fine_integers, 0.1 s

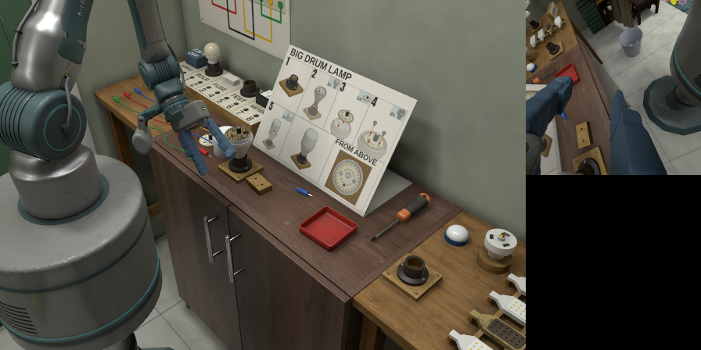R 301 -149 142, -29 -60 -74, -41 78 -47, 62. Base. Camera -466 -731 863, 69 39 -62, 46 -88 -4
30118,-14892,14200,4310,-25601,8149,6205,0,0,0

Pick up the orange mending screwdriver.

28600,-17218,14542,-341,-26357,7765,5806,11,8,0
